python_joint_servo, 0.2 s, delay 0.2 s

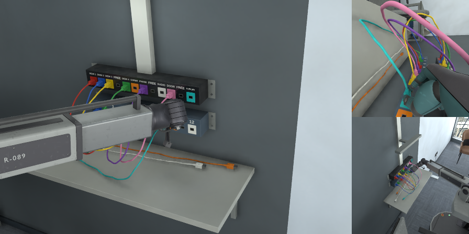R joints 24 81 188 62 -74 -150, 780 -131 151, 74 12 -66, -11 99 6, 0, tips 17 40 121, 16 63 122, 7 33 70, -8 29 64, -17 31 57. Torso joints 688. Base. Camera -254 -810 820, 76 45 -46, 49 -87 -5
arm.servo_j([0.414, 1.421, 0.188, 1.074, -1.295, -2.617])
arm.gripper.move(0.000)
arm.move_thumb(0.017, 0.040, 0.121)
arm.move_index(0.016, 0.063, 0.122)
arm.move_middle(0.007, 0.033, 0.070)
arm.move_ring(-0.008, 0.029, 0.064)
arm.move_little(-0.017, 0.031, 0.057)
torso.move(0.688)
base.move(0.000, 0.000, 0.000)

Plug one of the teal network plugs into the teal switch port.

arm.servo_j([0.409, 1.423, 0.195, 1.073, -1.291, -2.612])
arm.move_thumb(0.021, 0.069, 0.105)
arm.move_index(0.022, 0.030, 0.108)
arm.move_ring(-0.008, 0.029, 0.063)
